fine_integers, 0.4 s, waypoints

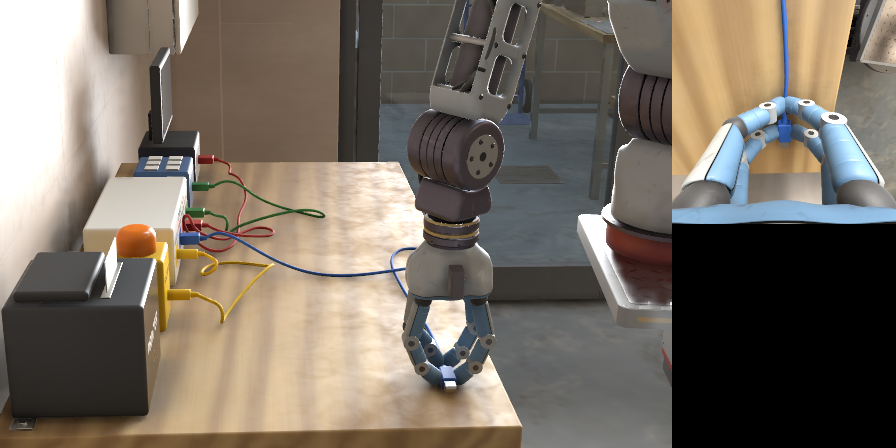R 591 287 14, 0 -1 -100, -99 -15 0, 0, tips 19 -3 146, 18 5 147, -18 13 146, -18 -12 146. Base. Camera 635 1332 536, 7 -94 -32, -100 -8 1
59113,28677,1445,23732,-20425,74,0,1862,-304,14628,1842,548,14661,-1842,1277,14579,-1842,-1223,14552,0,0,0

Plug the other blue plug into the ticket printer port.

59087,28582,4227,23662,-20343,-70,0,1869,3328,11772,1842,-4313,10068,-1842,-3460,10746,-1842,3484,10708,34,4,-1
